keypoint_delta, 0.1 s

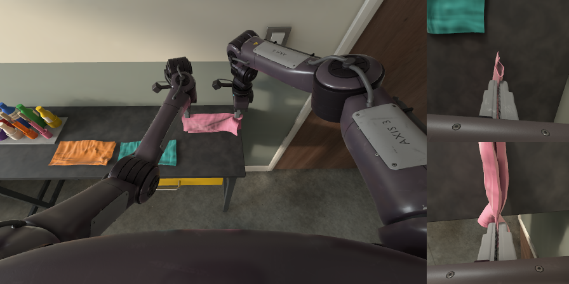R 96 576 498, 0 100 0, -1 0 100, 2. L -105 576 497, 0 100 0, -1 0 100, 2. Base. Head 0 57. Camera 1569, 0 85 53, 100 0 0

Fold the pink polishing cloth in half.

R500500500500500504501500495 L500500500500500495500500504 B500500500 E500500
